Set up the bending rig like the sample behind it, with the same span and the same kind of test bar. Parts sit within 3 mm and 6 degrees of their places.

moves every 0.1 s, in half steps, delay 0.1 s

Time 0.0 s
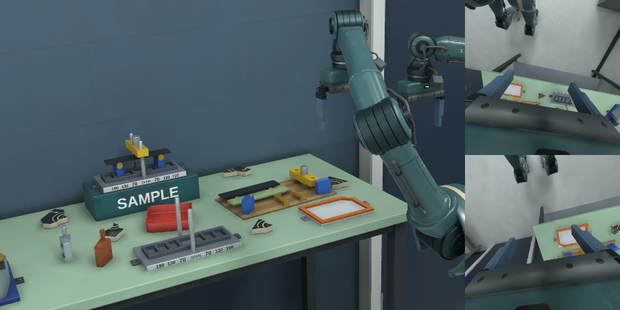C519 R614632665500600499409500458110e686590650 L559607601500600499409500459110e564588536

hold
R500496500 L500496500
R500486500e500486500 L500486500e500486500
R500472500e500470500 L500474500e499472498
R500462500e500460500 L500462500e500460500
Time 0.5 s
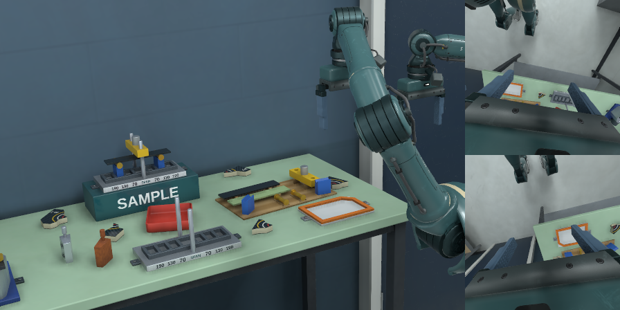C519 R614630665500600499409500458110e686589650 L559604601500600499409500459110e564587536

R500452500e498458499 L500452500e501456502
R500450500e498458499 L500448500e501456504
R500452500e498458499 L500452500e503456503
R500460500e500460500 L500460500e500460500
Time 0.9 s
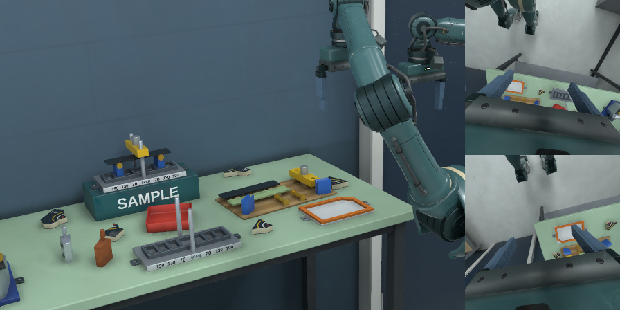C519 R614618665500600499409500458110e686578650 L559593601500600499409500459110e564575536

R500462500e501460502 L500462500e499460498
R500458500e500458500 L500458500e500458500
R500458500e500460500 L500458500e500458500
R500460500e500460500 L500460500e500460500
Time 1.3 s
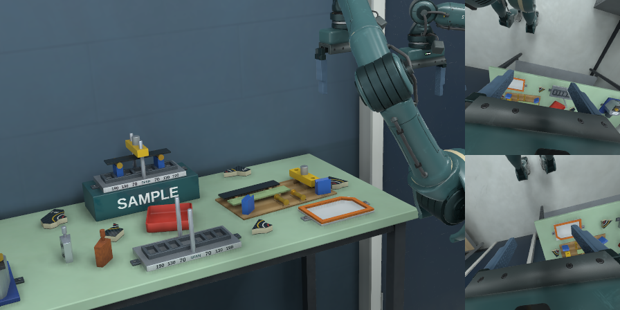C519 R614610665500600499409500458110e686571650 L559585601500600499409500459110e564568536

R500462500e500460500 L500462500e500460500
R500462500e502460499 L500462500e499460498
R500462500e500460500 L500460500e500460500
R500462500e501460502 L500462500e499460498
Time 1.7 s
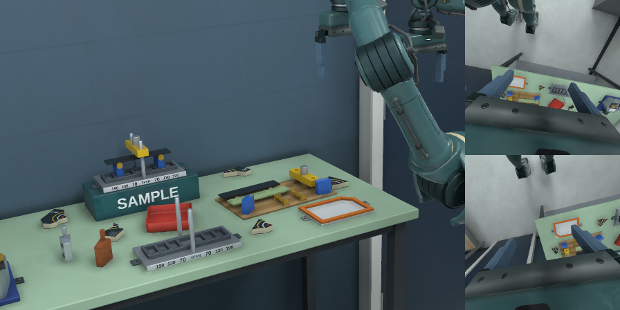C519 R614600665500600499409500458110e686560650 L559575601500600499409500459110e564557536

R500470500e503460503 L500472500e496462495
R500482500e503472503 L500482500e496474495
Re502490501 L500494500
hold
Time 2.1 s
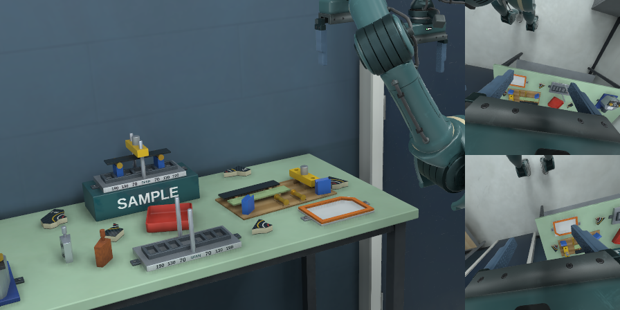C519 R614596665500600499409500458110e686554651 L559571601500600500409500459110e564552535

hold
R500498500
hold
B501501502
B506503509
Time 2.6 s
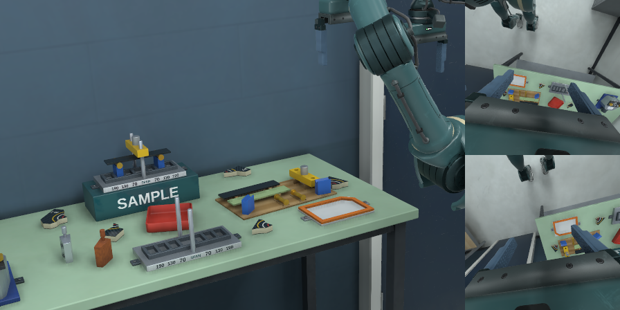C519 R614596665500600499409500458110e686554651 L559571601500600499409500459110e564552536

B514506520
B522510532
B529513543
B535516552
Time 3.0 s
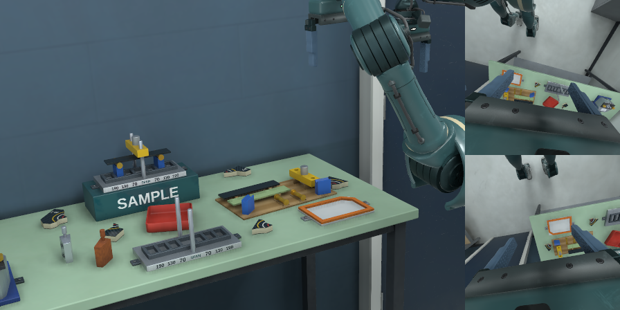C519 R601596667500600499412500452110e677554656 L552571599500600500412500452110e561552534

B540520560
B544523567
B547524571
B550525575
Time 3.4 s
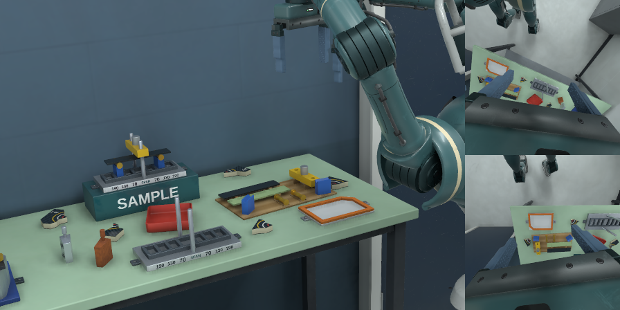C519 R568596667500600499423500436110e647554669 L532571591500600500423500436110e554552529

B551526578
B551526577
B549525575
B547524571
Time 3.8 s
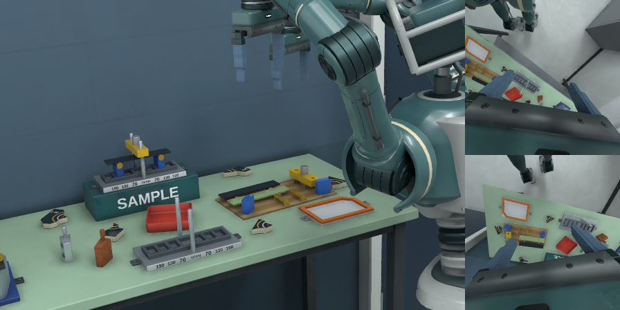C519 R528596658501600499440500420110e604554679 L510571575501600500440500420110e547552521

B544522567
B539519560
B533516551
B528513542
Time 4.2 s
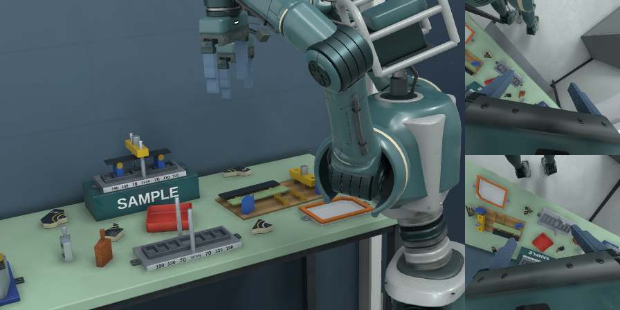C519 R494596641501600500459500409110e559554677 L495571557501600500458500409110e541552510

B522510532
B514507521
B506503509
hold
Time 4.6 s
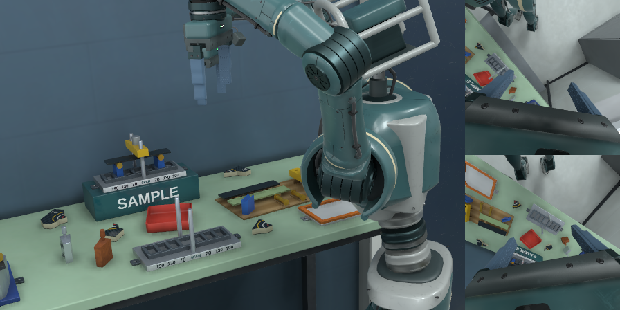C519 R483597634501600500465500406110e546554675 L490571550501600500465500406110e540552507

hold
hold
hold
hold
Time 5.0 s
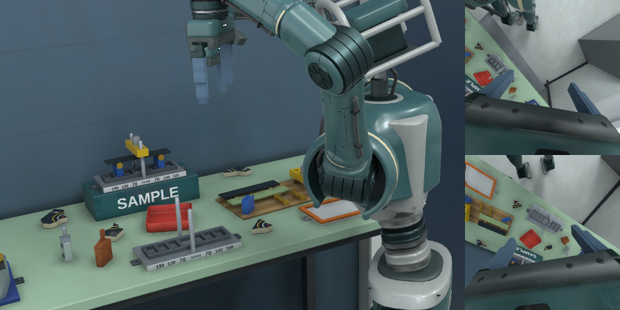C519 R484596635501600500465500406110e546554675 L491571551501600500464500407110e540552507

hold
hold
hold
hold
R499502502500502500500
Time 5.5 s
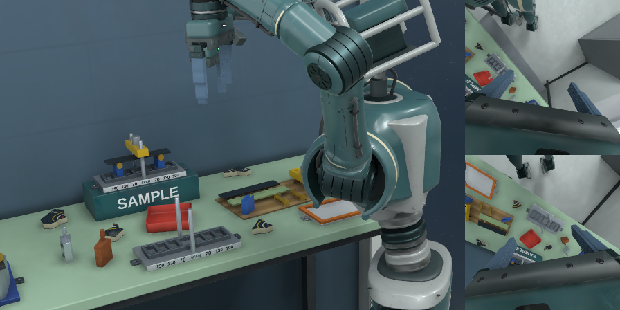C519 R484596634501600500465500406110e546554675 L491571551501600500465500407110e540552507

R498510513499508498500
R496522530499518496500e493516533
R494536545499526496500e488528553
R495548560497536497500e490538565
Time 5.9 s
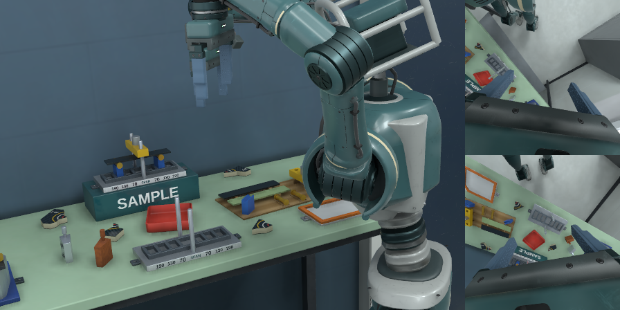C519 R484600639502600499456500410110e545556678 L491571550501600500464500407110e540552507

R496562572496546495500e491550578
R499574582498552494500e494562585
R503584589500558494500e500572592
R508592593501564496500e508582593
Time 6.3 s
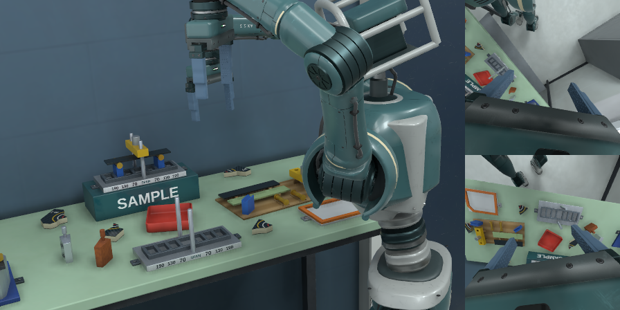C519 R483614655505600496428501431110e544566695 L491571551501600500464500407110e540552507

R515596594501568498500e520586590
R521598594501572498500e531590585
R528596588504570499500e541588576
R532590580504568501500e548584565
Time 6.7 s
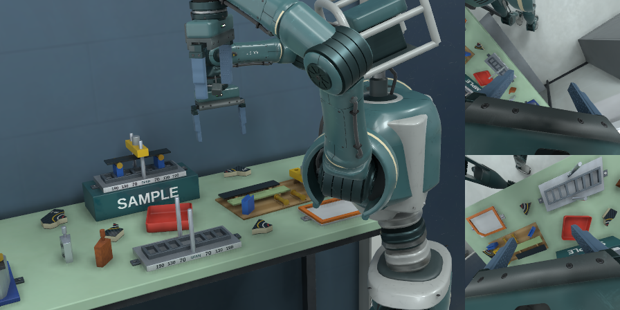C519 R487635675505600494403503477110e548585715 L491571551501600500465500407110e540552507

R536580573505564503500e553572553
R538570566507558502500e554560543
R537558554507550502500e549548532
R529546544504542501500e542536523
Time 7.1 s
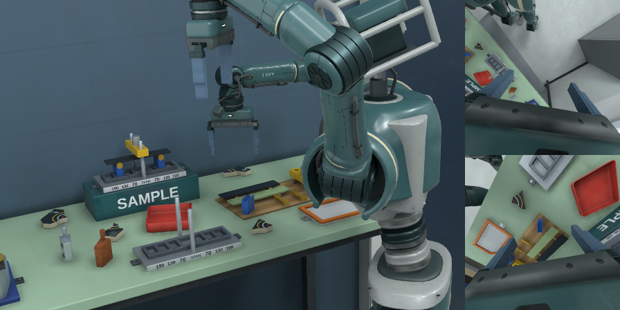C519 R496653692501600498404501527110e562604728 L491571551501600500464500407110e540552507

R522532531504530501500e532528516
R514518519504518501500e519516509
R506508507e507510504
Re502502501
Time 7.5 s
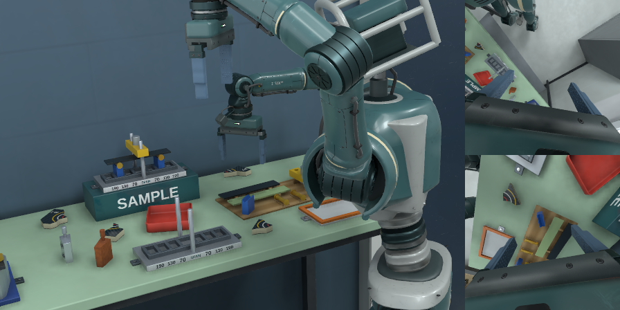C519 R500658697500600500409500542110e567608730 L491571551501600500464500407110e540551507

hold
hold
R500514500500500500460
R500532500500500500460
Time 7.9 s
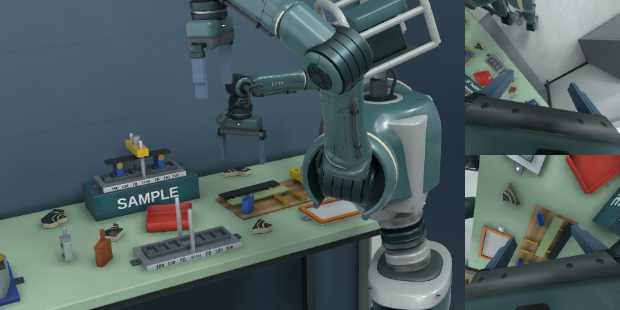C519 R500658696500600500409500541110e566608730 L491571551501600500465500407110e540552507

R500556500500500500460
R500574500500500500460
R500576500500500500460
R500564500500500500460
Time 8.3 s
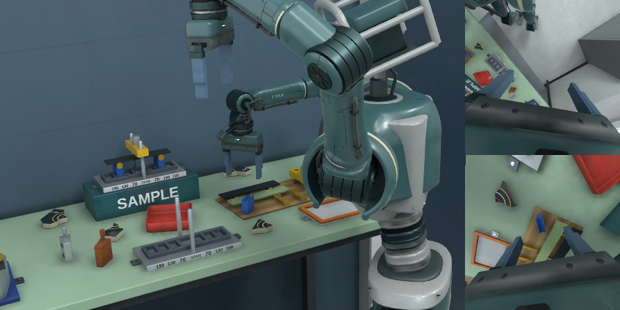C519 R500674696500600500409500541074e566614731 L491571551501600500464500407110e540552507

R500544500500500500460
R500528500500500500468
R500514500
hold
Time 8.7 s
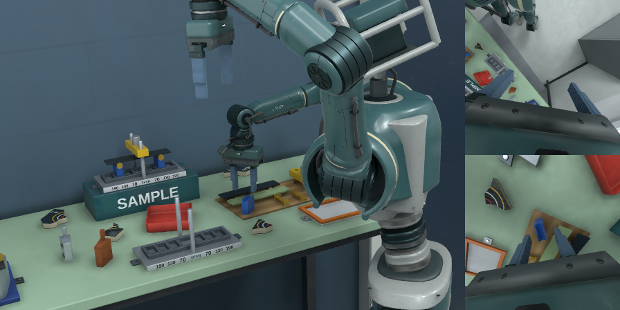C519 R500681696500600500409500541042e566617731 L491571551501600500465500407110e540552507

hold
hold
hold
R501510498
R505520494
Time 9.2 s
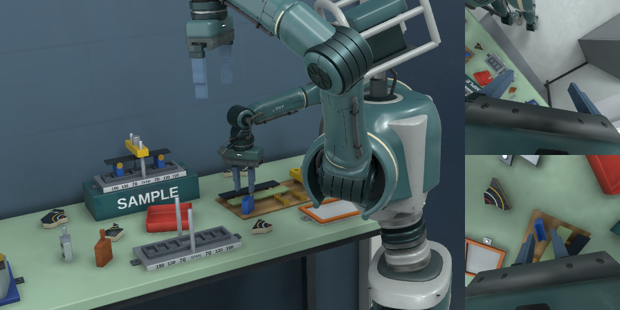C519 R500681696500600500409500541033e566617731 L491571551501600500465500407110e540552507

R507532494500502500500
R505538494
R503530497
R499518498
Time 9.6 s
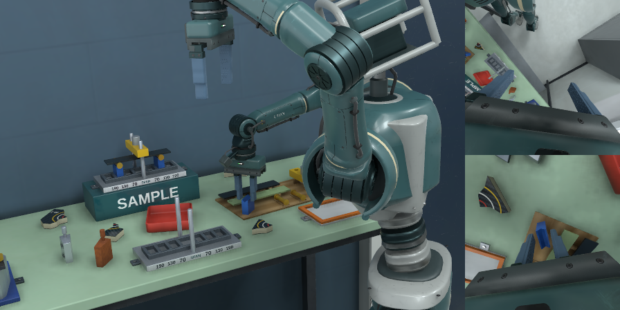C519 R501688695500600500409500542033e566620730 L491571551501600500465500407110e540552507

R500510500
hold
hold
R500500500500500500468
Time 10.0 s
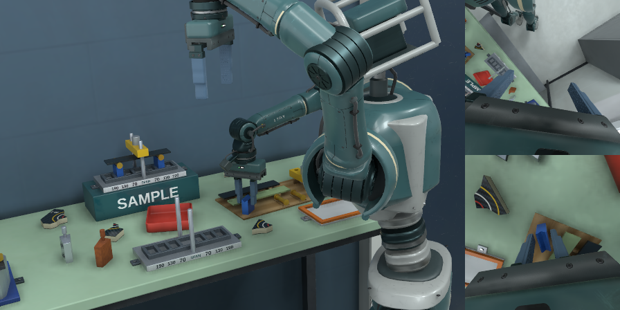C519 R501690695500600500409500542033e566620730 L491571551501600500465500407110e540552507

hold
hold
hold
hold
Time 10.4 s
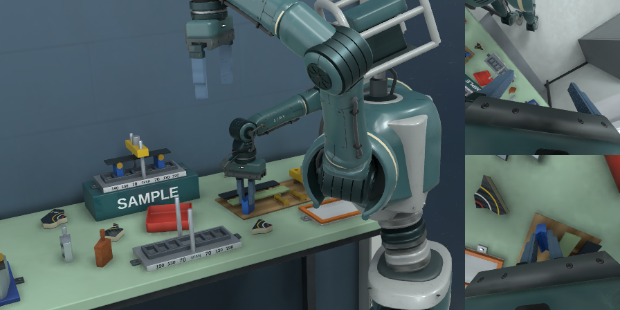C519 R501690695500600500409500542020e566620730 L491571551501600500465500407110e540552507

hold
R500480500
R500458500e501476502
R497428497500498500500
R493406492500494500500
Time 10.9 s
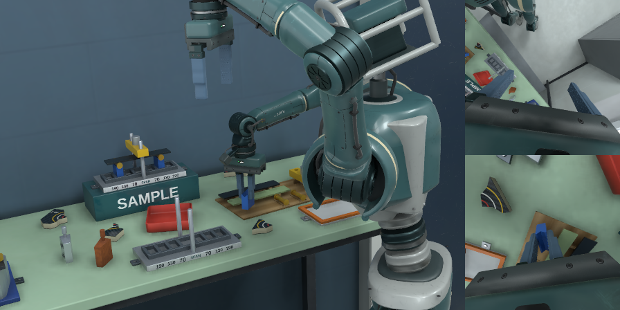C519 R501684695500600500409500542020e566618731 L491571551501600500465500407110e540552507

R487396483500486500500
R478404473500476500500
R465414460500472500500
R455426446500472500500
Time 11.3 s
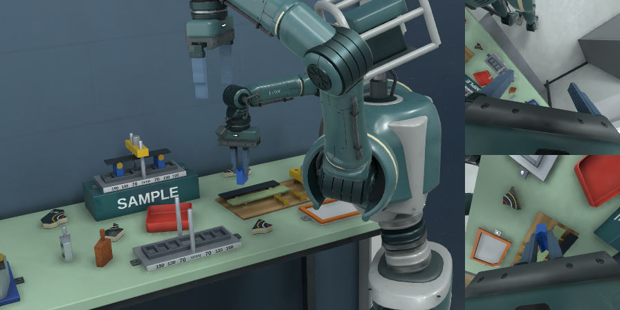C519 R496661689500600500404500527020e560609728 L491571551501600500464500407110e540552507

R446444435500474500500
R438460429500474500500
R434476425500476500500
R434488423501478502500e426486440
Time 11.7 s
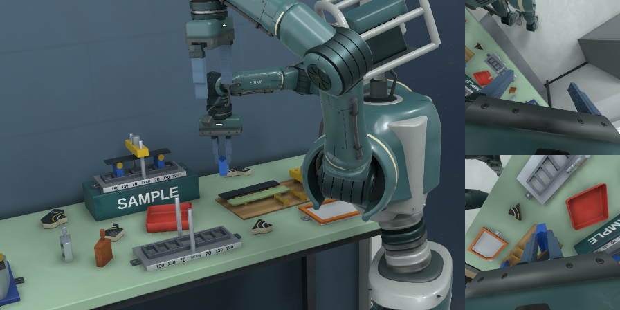C519 R483651674501600500400501508020e543604718 L491571551501600500464500407110e540552507

R433496422501478502500e428488433
R433498422500480500500e433496428
R431500422500480500500e435500419
R431500422501480502500e442498415
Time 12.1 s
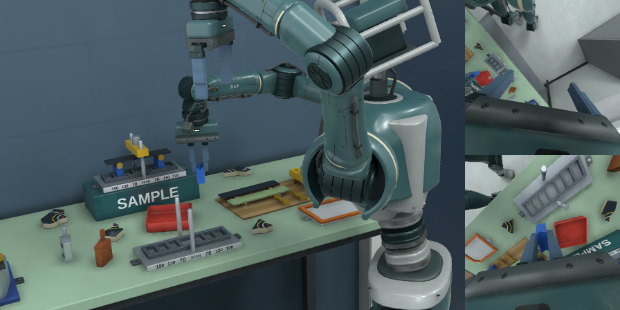C519 R470651659501600500400501494020e531603706 L491571551501600500465500407110e540552507

R432504424501480502500e446498407
R434510423501478502500
R438530431500474500500
R447554440500472500500
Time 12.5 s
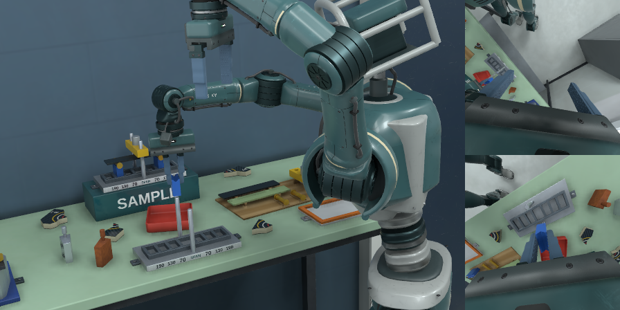C519 R453654641501600500403501475020e517605680 L491571551501600500465500407110e540552507

R461578459501474502500
R477590478501478502500
R490590493500484500500
R496580501500490500500
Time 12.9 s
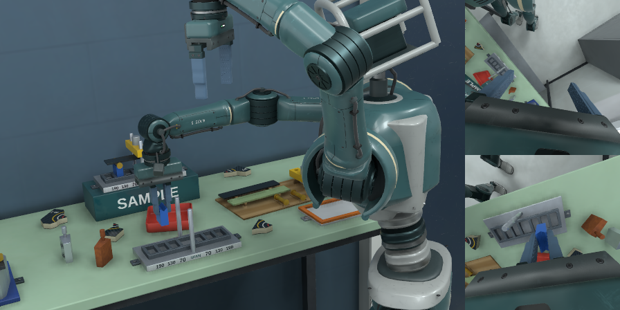C519 R448670634500600500408500460020e514612671 L491571551501600500465500407110e540552507

R499560502
R501540502
R500516500
R500504500
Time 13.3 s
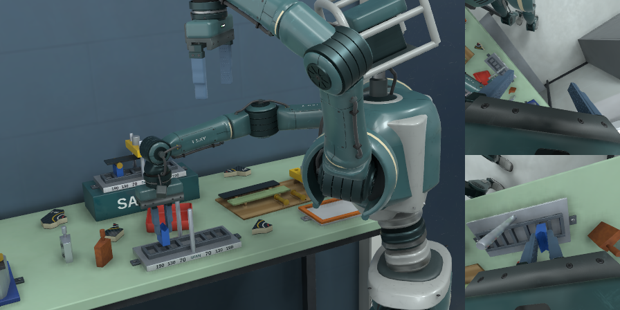C519 R448682635501600500410500457020e513620669 L491571551501600500465500407110e540552507

hold
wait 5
R498498499
R496500499
R498506499
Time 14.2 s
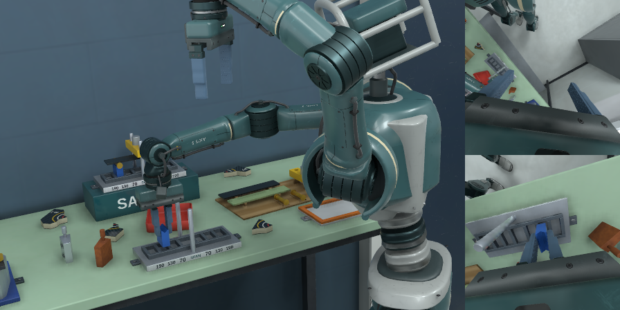C519 R447682634500600500410500457020e513620669 L491571551501600500465500407110e540552507

R500508500
R500508500
R501508502
R500510500
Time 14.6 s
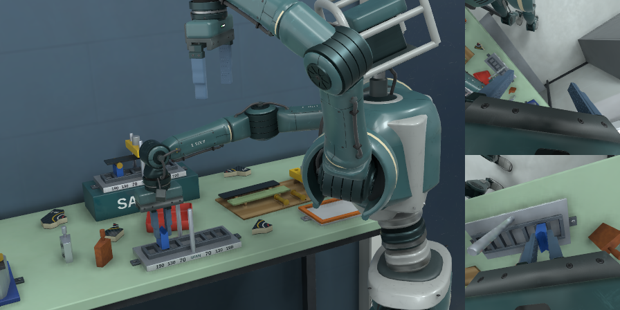C519 R447684634500600500410500457020e513621668 L491571551501600500465500407110e540552507

R500510500
R500510500
R500508500
R502508499
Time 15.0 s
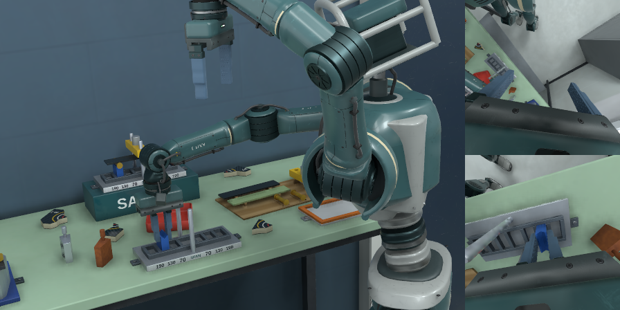C519 R447687634500600500410500457020e513622668 L491571551501600500465500407110e540552507

R502506499
hold
R500498500500500500500
hold
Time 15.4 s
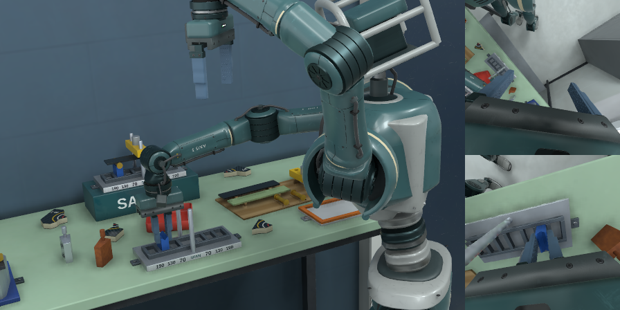C519 R447687634500600500410500457020e513622668 L491571551501600500465500407110e540552507

hold
hold
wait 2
R500500500500500500512
hold
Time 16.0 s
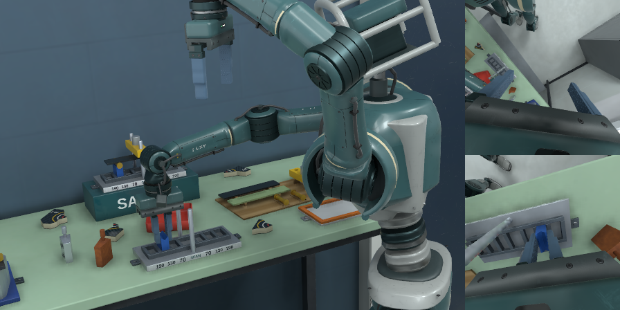C519 R447687634500600500410500457020e513622668 L491571551501600500465500407110e540552507

hold
hold
hold
R502484499
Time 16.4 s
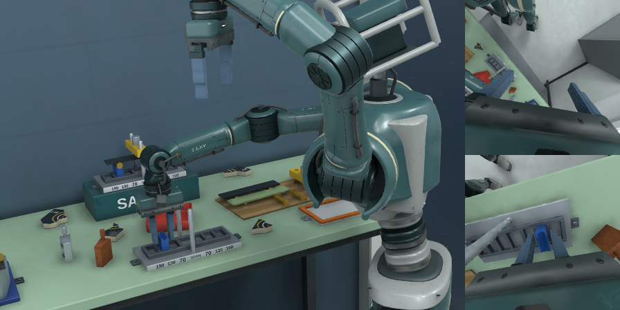C519 R447687634500600500410500457032e513622668 L491571551501600500465500407110e540552507

R502460501
R509434508500504500500
R518420513500510500500
R533424526500522500500
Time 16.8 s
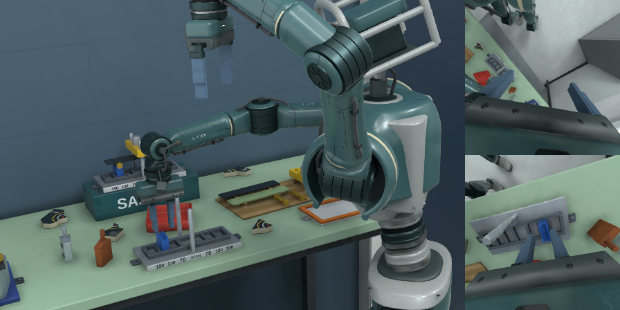C519 R449674636500600500408500461032e514615673 L491571551501600500465500407110e540552507

R547438538500532500500
R561460551500536500500
R572478560499536498500
R580492566499534498500
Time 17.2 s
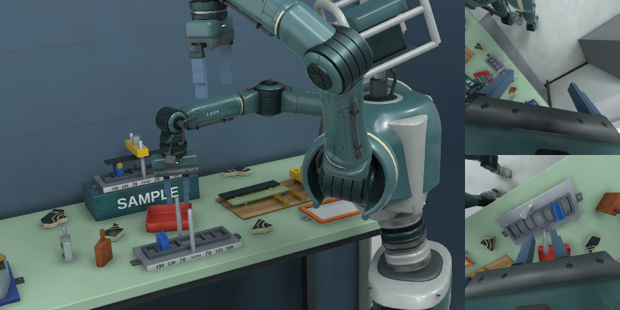C519 R460665645499600500402499482032e519610687 L491571551501600500465500407110e540552507

R582498568500532500500
R585502569500532500500
R583502570499532498500
R583504570499532498500
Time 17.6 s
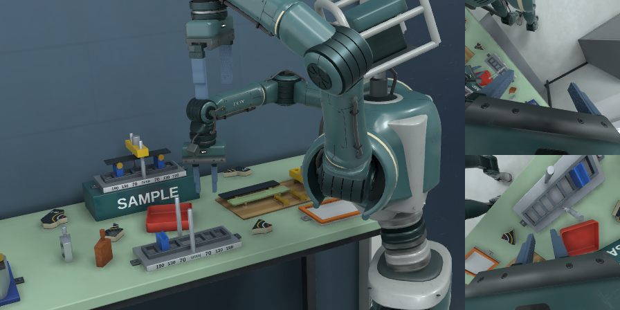C519 R480664661499600500400499509032e536609712 L491571551501600500465500407110e540552507

R583504570499532498500
R585502571499534498500
R585502571499534498500
R583502570499532498500e598496549
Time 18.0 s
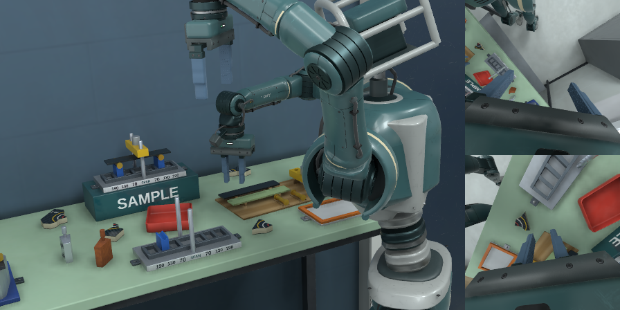C519 R498664676499600500406499533032e555610726 L491571551501600500465500407110e540552507

R583502570499532498500e602498541
R582500568500532500500
R585500569500532500500
R582502568499532498500
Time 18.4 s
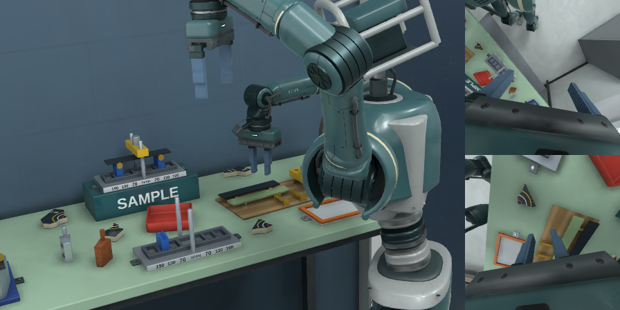C519 R517664691499600500417499555032e579611734 L491571551501600500465500407110e540552507

R582502568501532498500
R585502569501530498500
R585500569500528500500
R582504568500528500500
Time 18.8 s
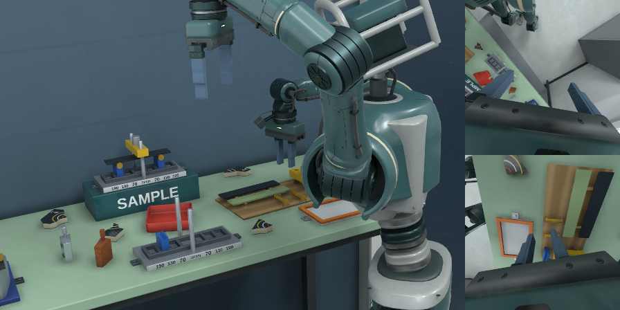C519 R532665704500600500430500571032e598613734 L491571551501600500465500407110e540552507

R582510568499530498500
R579520564499532498500
R571530558500534500500
R558542548502534499500e565514464
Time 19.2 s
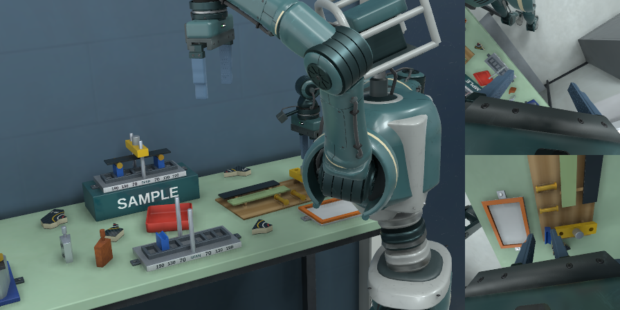C519 R550667718500600500448500586032e622617727 L491571551501600500465500407110e540552507

R544550537501532498500
R525546522500522500500
R511538509
R502522501
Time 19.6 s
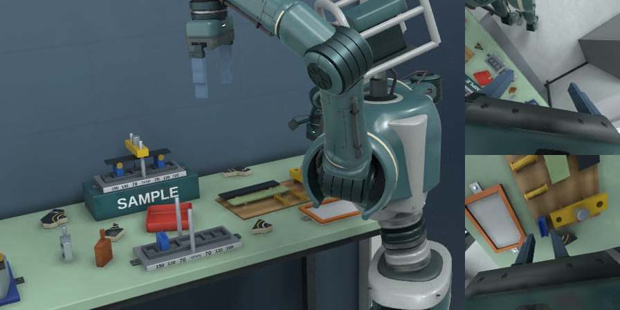C519 R558677725500600500466500594032e633618722 L491571551501600500465500407110e540552507

hold
hold
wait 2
R496500499
R491500496
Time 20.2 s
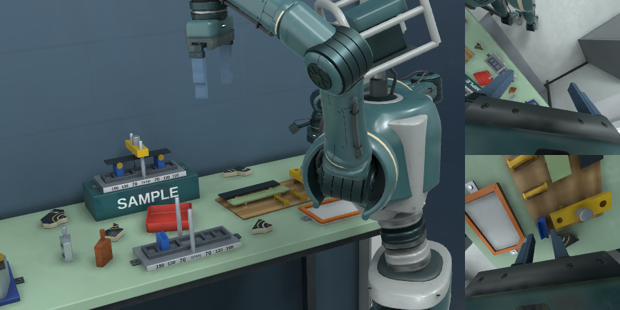C519 R558679725500600500466500594032e633618721 L491571551501600500464500407110e540552507

hold
R498500499
hold
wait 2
R502512501499500498495
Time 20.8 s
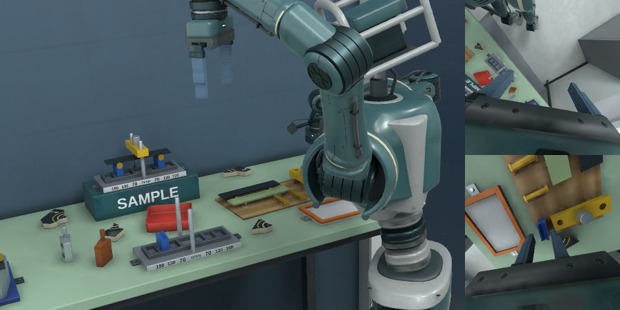C519 R557679724500600500466500594032e632618722 L491571551501600500465500407110e540552507

R505524503
R507536502
R507544502
R502534501
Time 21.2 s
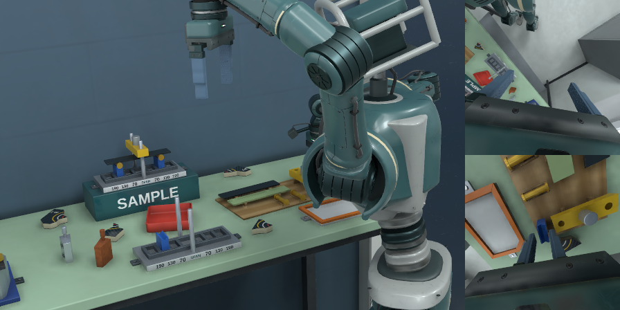C519 R558685725500600500466500594027e632617722 L491571551501600500465500407110e540552507

R500520500
R500510500
R500506500
hold
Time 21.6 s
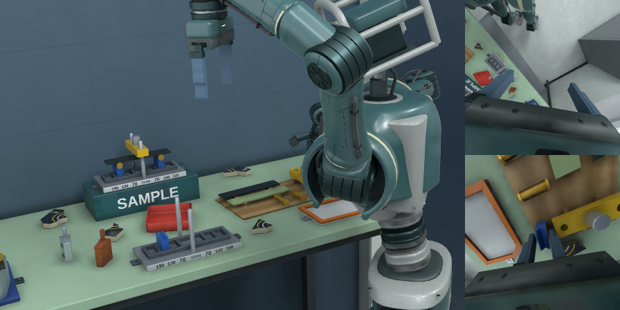C519 R558689725500600500466501594027e631617723 L491571551501600500465500407110e540552507

hold
R500498500502500499473
hold
hold
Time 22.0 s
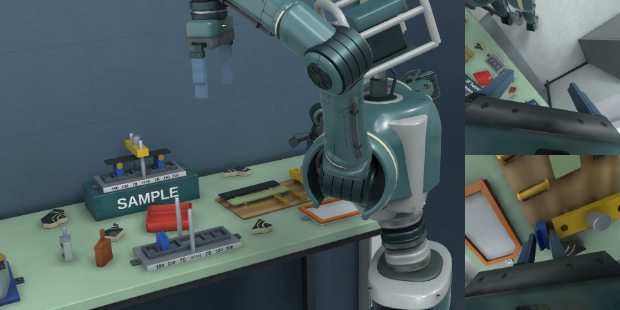C519 R558689725501600500466500594022e631617723 L491571551501600500465500407110e540552507

hold
hold
hold
R499478498
R497454497e511506495
